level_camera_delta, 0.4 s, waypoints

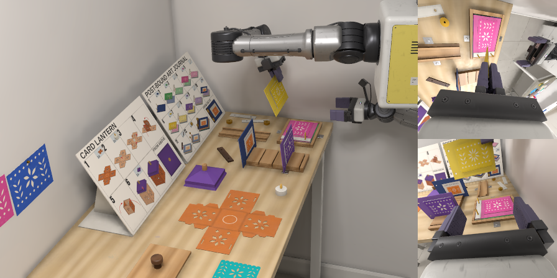R 404 986 2005, -93 6 36, 36 0 93, 94. L 203 893 2102, 38 92 -11, 85 -40 -36, 4. Base. Camera 1937, -3 47 88, 100 6 0

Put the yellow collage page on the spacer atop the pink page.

R500500500 L534511533491504466496 B500500500
